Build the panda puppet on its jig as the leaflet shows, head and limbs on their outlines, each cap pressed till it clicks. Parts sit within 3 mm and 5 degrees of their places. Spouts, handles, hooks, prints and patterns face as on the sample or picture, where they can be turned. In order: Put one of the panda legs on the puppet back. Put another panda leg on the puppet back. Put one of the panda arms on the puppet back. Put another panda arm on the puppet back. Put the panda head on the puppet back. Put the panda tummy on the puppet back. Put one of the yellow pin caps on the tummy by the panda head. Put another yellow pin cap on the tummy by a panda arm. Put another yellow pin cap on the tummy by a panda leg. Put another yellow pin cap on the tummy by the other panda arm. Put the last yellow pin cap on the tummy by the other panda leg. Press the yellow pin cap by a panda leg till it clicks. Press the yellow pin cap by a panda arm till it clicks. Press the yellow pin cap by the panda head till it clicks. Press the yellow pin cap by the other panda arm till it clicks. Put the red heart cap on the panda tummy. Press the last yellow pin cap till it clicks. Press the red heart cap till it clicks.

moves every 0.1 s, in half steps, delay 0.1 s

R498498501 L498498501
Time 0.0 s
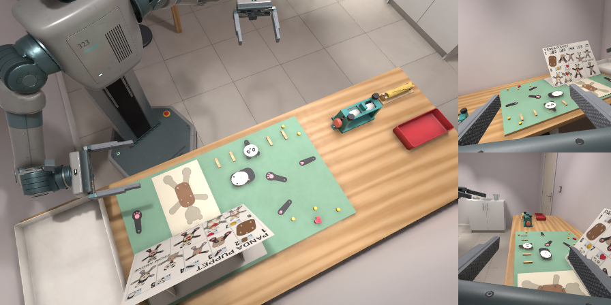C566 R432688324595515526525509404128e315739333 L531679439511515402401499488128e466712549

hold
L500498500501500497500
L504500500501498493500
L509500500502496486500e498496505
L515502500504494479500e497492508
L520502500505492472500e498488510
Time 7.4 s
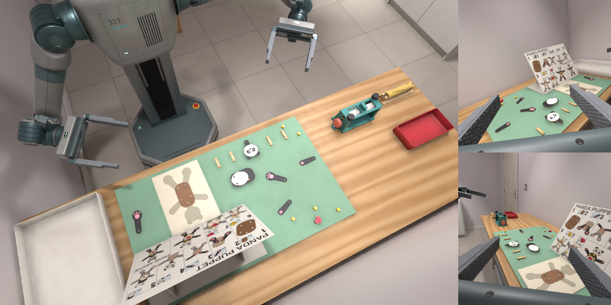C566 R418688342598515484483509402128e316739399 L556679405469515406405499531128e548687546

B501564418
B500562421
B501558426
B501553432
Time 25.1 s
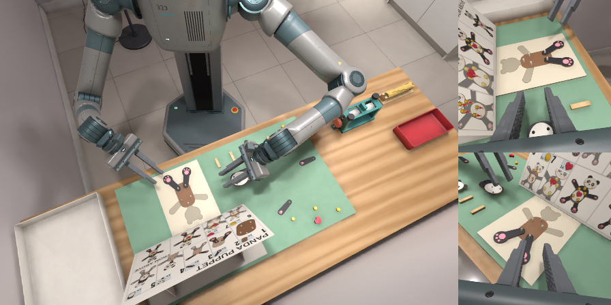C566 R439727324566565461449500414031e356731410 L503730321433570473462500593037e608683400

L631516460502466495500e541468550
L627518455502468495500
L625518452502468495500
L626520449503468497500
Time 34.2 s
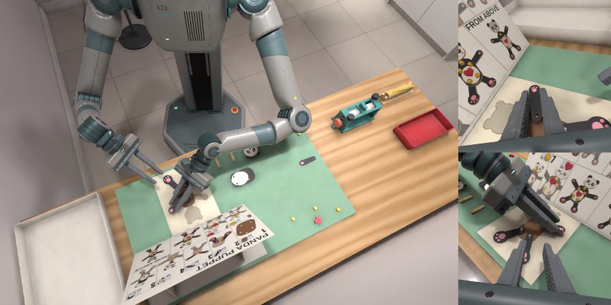C566 R439727324566565461449500414031e356731410 L454739301451561438422500562020e563710377

L501516502
L501508502500500500510
hold
hold
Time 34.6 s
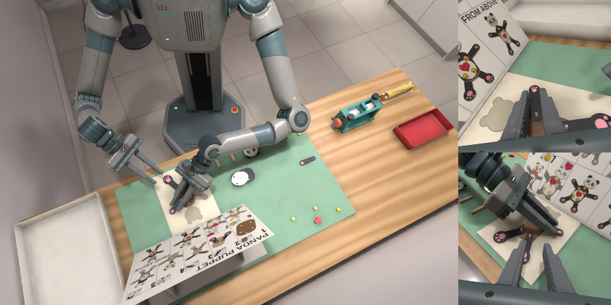C566 R439727324566565461449500414031e356731410 L454742301451561438422500562030e563712378

hold
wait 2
L501476502e502486490
L503458501498498501500e502478486
L515446504500490500500
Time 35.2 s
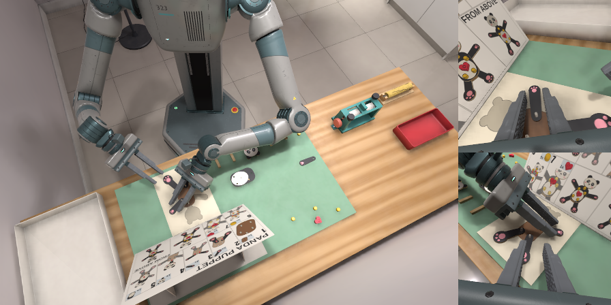C566 R439727324566565461449500414031e356731410 L454739301451561438422500562030e564710377

L531454510502482499507
L553460516502470499500
L570468520502460499500
L580472524504454498500
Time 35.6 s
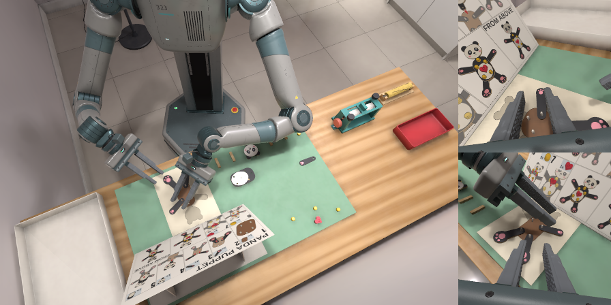C566 R439728324566565461449500414031e356731410 L461732303460561432413500550037e565710378

L584472527504452498500e506502504
L585476528504452498500e521454478
L586478528503452497500e531422460
L588480527504450498500e527416457
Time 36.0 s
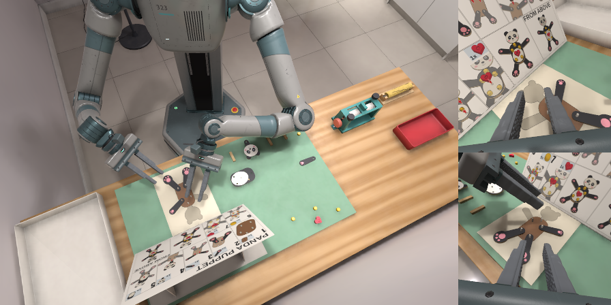C566 R439727324566565461449500414031e356731410 L475728307481563425403500524037e568705376

L589482529504450498500e517436469
L588484531504450498500e506460480
L587486534504452498500e506466484
L587490534504452498500e505460482
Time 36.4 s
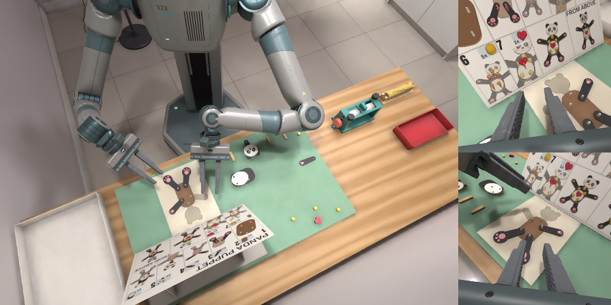C566 R439727324566565461449500414031e356731410 L490726312503564423400500496037e571697372

L589490533504452498500e508448479
L588492536504450500500e510444478
L588492536503450501500e510442478
L588494536503450501500e511428475
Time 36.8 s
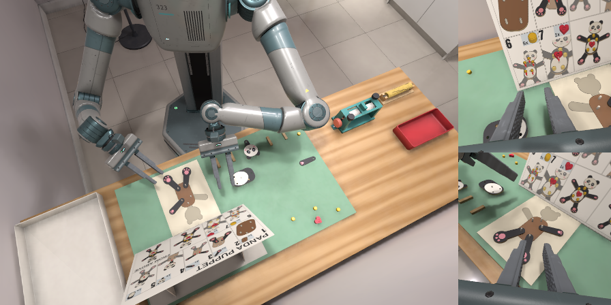C566 R439728324566565461449500414031e356731410 L505725317524566428405500468037e573688369

L588496536502452499500e510396469
L588498536504452498500e510376467
L590498537504450498500e508378473
L590500537503450501500e505396482
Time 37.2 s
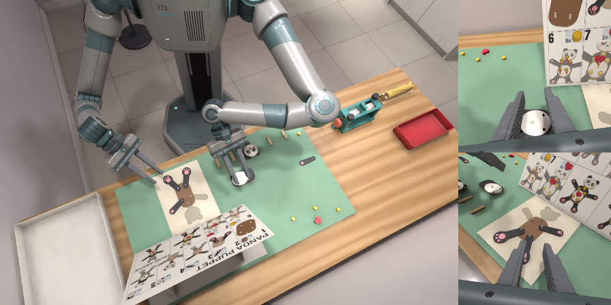C566 R439727324566565461449500414031e356731410 L520724323542566438418500443037e575670364

L589502538503450501500e509418492
L586504537503450501500e507436497
L584506537503450501500e514450502
L584506537500452500500e518460507
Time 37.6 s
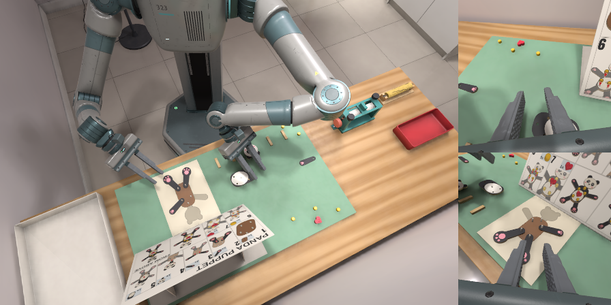C566 R439727324566565461449500414031e356731410 L534725329558567453437500422037e577657363

L582508538500452500500e523474512
Re506502499 L582510538500452500500e526482515
L582512538502452499500e527488517
L581514534502452499500e523478514
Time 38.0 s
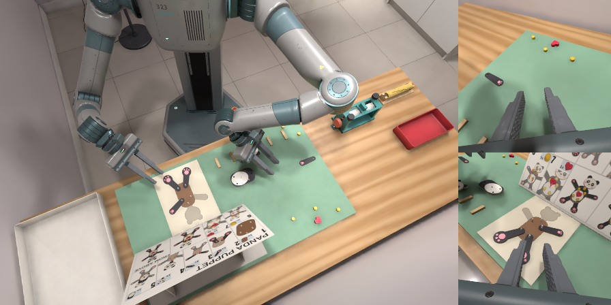C566 R439728325566565461449500414031e357731410 L549727335568567471461500408037e581653366

L581512534502452499500e520466511
Re501498497 L578514533500452500500e518466512
L576514534499452498500e525482517
L574518535499452498500e529504520
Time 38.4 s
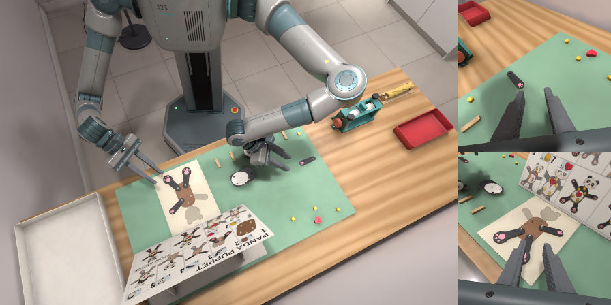C566 R439727324566565461449500414031e357731410 L562730340574567492489500401037e585648369

L573520531499452498500e529516522
L573520531499452498500
L572522530501452497500
L567520527501456497500
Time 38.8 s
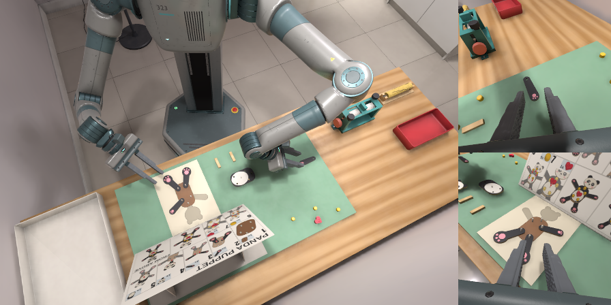C566 R439728324566565461449500414031e357731410 L575734345574566513518500402037e591651373

L559520524501460497500
L546516519499468498500
L532512514499476498500
L518506507499486498500
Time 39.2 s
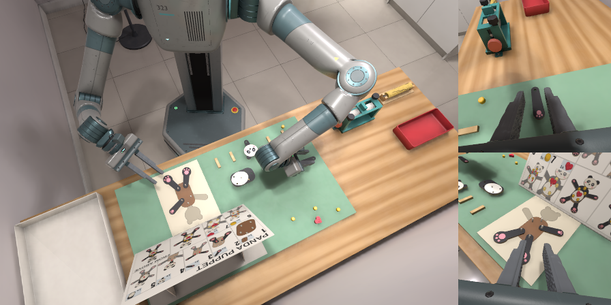C566 R439727324566565461449500414031e357731410 L584737349570565529538500407037e595654376

hold
hold
hold
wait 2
L497498503
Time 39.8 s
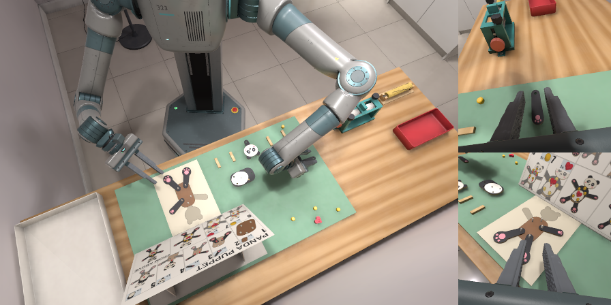C566 R439727324566565461449500414031e357731410 L585738349570565531540500408037e595654377

hold
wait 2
L499506503500502500500
L501516502
L502524504
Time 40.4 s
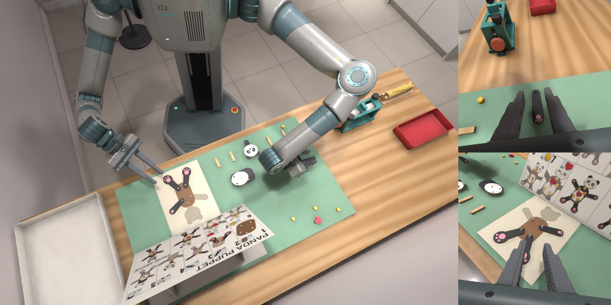C566 R439727324566565461449500414031e357731410 L585738349570565530540500408037e595655376

L501526502500502500500
L499520503
L498512501
hold
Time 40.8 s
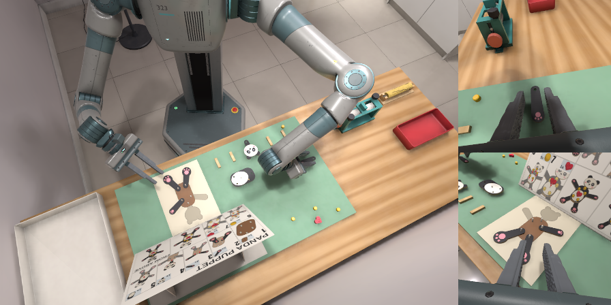C566 R439727324566565461449500414031e357731410 L585743349570564530539500408037e594657376

hold
hold
L499498503500500500463
hold
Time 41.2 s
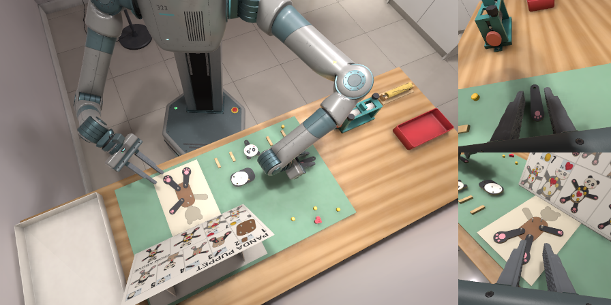C566 R439727324566565461449500414031e357731410 L585743349570565530539500408029e594657376

hold
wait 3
R517492508500504500540 L499478503
R538488516500508500540 L501458502
R569482527500514500535 L500446500498508501500
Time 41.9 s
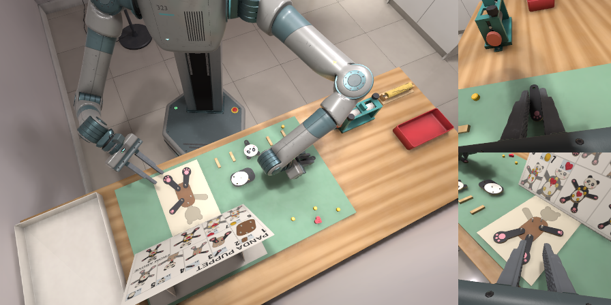C566 R441727325565565461448500414055e358732409 L585742349570564530539500408020e595656376

R590478535500518500500 L503448501498518501500e513464510
R608480542501522502500 L504452500500532500500
R616480545501524502500e616530480 L506454499501540502500
R619486546501524502500e627528486 L507456497501546502500
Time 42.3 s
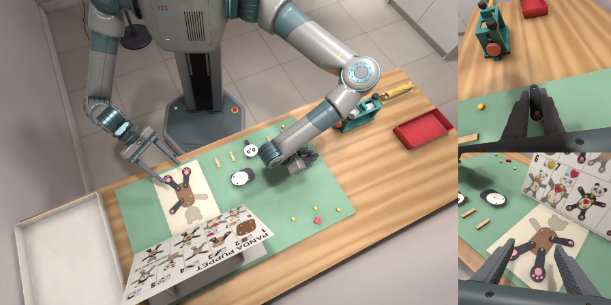C566 R456724330560565454439500421074e372737406 L585733349573565521527500404020e598650379

R621490547500524500500 L507456497499548503500
R621498547503524501500 L505458498501548502500
R619502546503524501500e619512492 L505460498501548502500
R608504542501522502500e566482460 L504464498500544500500
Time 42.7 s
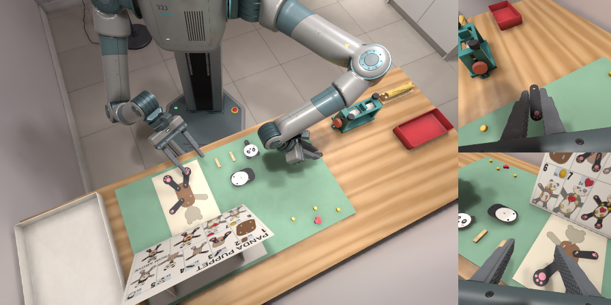C566 R477723338552566446428500430074e395741405 L587726348575566500499500400020e604644386

R595506537500518500500e498432407 L504470498500538500500
R584508533500516500500e462384359 L501474497500534500500
R580516533502516499500e471350340 L501474497501534502500
R580522533503518501500e511344351 L501474497501536502500
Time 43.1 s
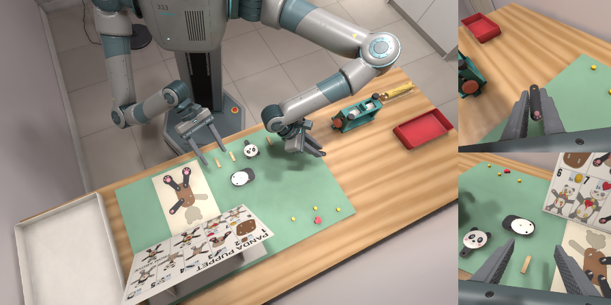C566 R494724344545566440421500439074e395726386 L587721347572567483477500403020e609641392

R588526536503518501500e561356379 L504474498501538502500
R596530541503520501500e603378411 L502472499500542500500
R602534543504520500500e627402442 L501470497498546501500
R599536542504520500500e637416464 L499470498498548501500
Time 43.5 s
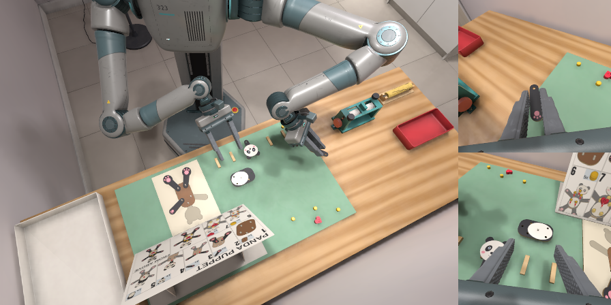C566 R510729350538567436414500449074e409704369 L588717347566568467455501411020e616640403

R588532536503518501500e626426479 L498472496501550502500e549522601
R567526529503514501500e602438488 L497474497500550500500e548532605
R546516519502510499500e567456494 L494476496500550500500e545542611
R523508512502504499500e534476498 L493478494498548501500e539540614
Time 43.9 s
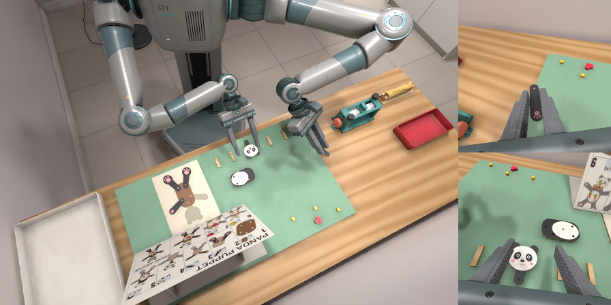C566 R525735355530568433409500458074e428693366 L588713346553568450431500428020e624644420

L489480494500548500500
L489480494500550500500
L486482493500550500500
L484486494498550501500
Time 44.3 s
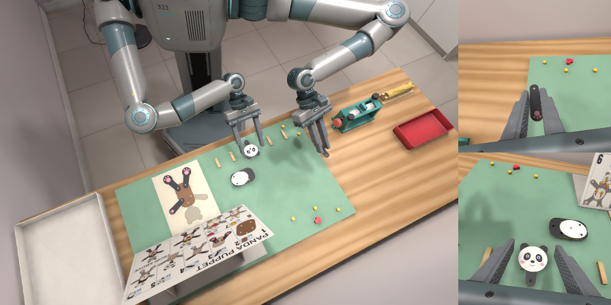C566 R527736356530568433409500459074e429692366 L587710345537569437413501450020e629650439

L482488493498550501500
L477490493498550501500
L472492491498550501500
L469494490498548501500
